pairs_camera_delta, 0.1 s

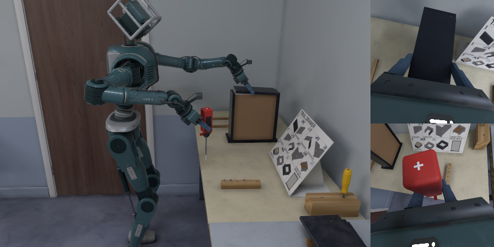R 90 13 1442, 68 54 50, 36 35 -87, 42. L 377 -198 1897, 61 72 33, 1 41 -91, 95. Base. Camera 829, -1 -93 -36

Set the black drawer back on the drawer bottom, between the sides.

R: position x=+0 y=-1 z=+0 rotation rx=+0.0 ry=+0.0 rz=-0.1 grip=-10 | L: position x=-1 y=+1 z=+1 rotation rx=-0.2 ry=+0.4 rz=-1.0 grip=-10 | base forward=+0 left=+0 turn_left=+0.0
